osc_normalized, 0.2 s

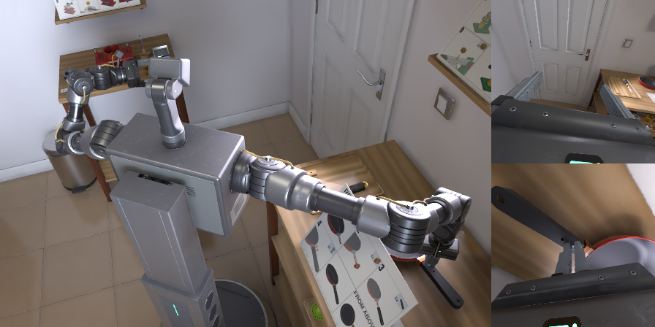R 186 -756 925, 0 0 -100, -7 100 0, 7. L 495 348 1241, 67 -72 -15, -74 -66 -11, 110. Base. Camera -673 -568 2162, 63 31 -71, 37 -92 -7

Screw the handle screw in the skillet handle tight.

[0.000, 0.000, 0.000, -0.001, 0.001, -0.675, 1.00, 0.000, 0.000, 0.000, 0.000, 0.000, 0.000, -1.00, 0.000, 0.000, 0.000]
